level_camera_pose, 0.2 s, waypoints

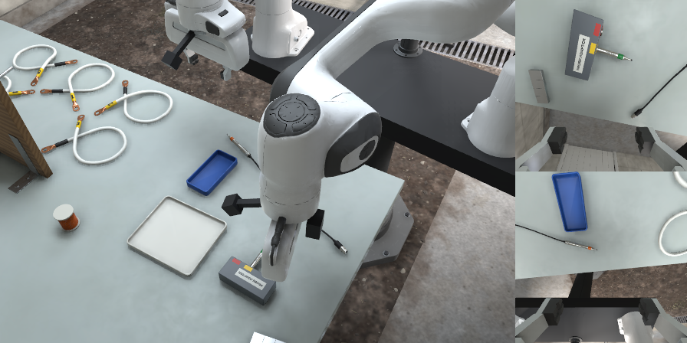R -124 569 804, 0 100 0, -78 0 62, 80. L 28 649 418, 0 100 1, 28 -1 96, 72. Camera 1582, -3 75 66, 100 4 0
R469642451500600500422500562080 L507662354500600501528499596072

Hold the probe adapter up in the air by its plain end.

L500669351500600500543500590069
